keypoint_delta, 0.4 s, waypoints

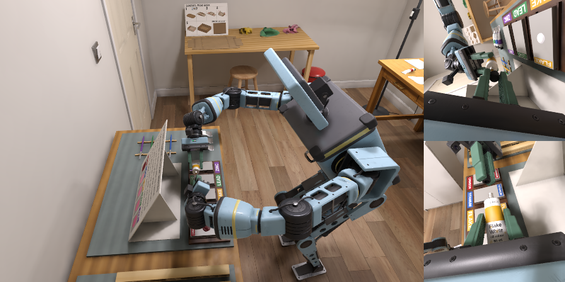R -77 829 859, 6 61 -79, -100 0 -7, 34. L -68 817 769, -4 25 97, -50 83 -24, 17. Base. Camera 972, -1 63 78, 100 1 0

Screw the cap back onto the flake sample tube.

R500500500496499500505499501 L496504516502487504492491500
